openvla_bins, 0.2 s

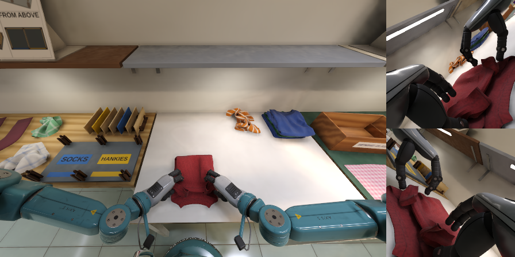R 73 222 501, -31 32 89, -53 -84 11, 43, tips 15 17 124, 21 75 125, 4 74 125. L -66 220 502, 31 32 89, -54 84 -12, 43, tips 15 -16 124, 21 -75 125, 4 -75 125. Base. Head 0 46. Camera 1339, 0 -70 -72

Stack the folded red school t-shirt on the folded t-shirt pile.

129 127 128 123 130 126 127 128 129 128 128 127 128 128 128 128 128 126 128 124 126 130 127 128 126 128 128 128 128 128 127 129 128 128 128 128 128
